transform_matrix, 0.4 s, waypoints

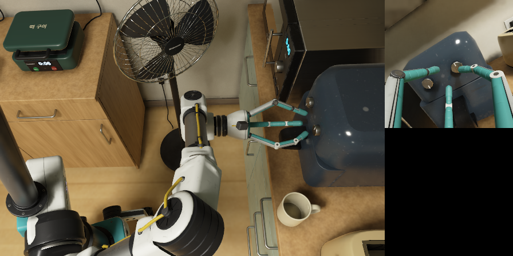R 803 -5 1050, 96 -29 0, -14 -47 -87, 48, tips 0 -30 199, 26 15 199, -26 15 199. Camera 438 -330 1775, 9 49 -87, 96 -29 -6
matrix: -0.250 -0.141 0.958 0.803 -0.834 -0.472 -0.287 -0.005 0.492 -0.870 0.000 1.050; gripper: 0.048; thumb: 0.000 -0.030 0.199; index: 0.026 0.015 0.199; middle: -0.026 0.015 0.199

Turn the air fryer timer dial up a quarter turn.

matrix: -0.206 -0.211 0.955 0.816 -0.668 -0.683 -0.295 -0.035 0.715 -0.699 0.000 1.049; gripper: 0.043; thumb: 0.000 -0.028 0.199; index: 0.024 0.014 0.199; middle: -0.024 0.014 0.199
